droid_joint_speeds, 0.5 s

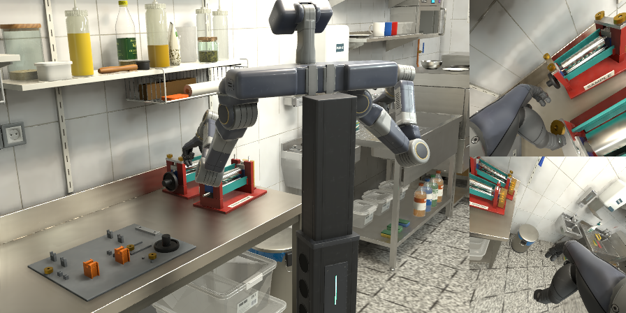R joints 99 52 -31 115 74 -116 -14, 280 -463 361, 0 0 -100, 100 0 0, 70, tips 15 4 124, 24 89 126, 6 89 125, -10 41 65, -22 39 59. L joints 12 41 -29 79 -8 -90 47, 609 208 193, 0 0 -100, -84 -55 0, 71, tips 21 2 124, 24 -84 125, 6 -85 125, -10 -40 66, -21 -39 59. Torso joints 785. Base. Camera -1357 740 768, 91 -33 -26, -35 -94 -3

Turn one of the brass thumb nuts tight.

[0.00, 0.00, 0.00, -0.01, -0.01, 0.01, -0.01, 0.27, 0.000, 0.000, 0.000, 0.000, 0.000, 0.000, 0.000, 0.000, 0.000, 0.000, 0.000, 0.000, 0.000, 0.000, 0.000, -0.03, 0.11, 0.03, -0.20, 0.03, 0.09, 0.00, 0.37, -0.011, -0.022, 0.001, 0.000, 0.000, 0.000, 0.000, 0.000, 0.000, 0.000, 0.000, 0.000, 0.000, 0.000, 0.000, 0.000, -0.001, 0.000, 0.002]
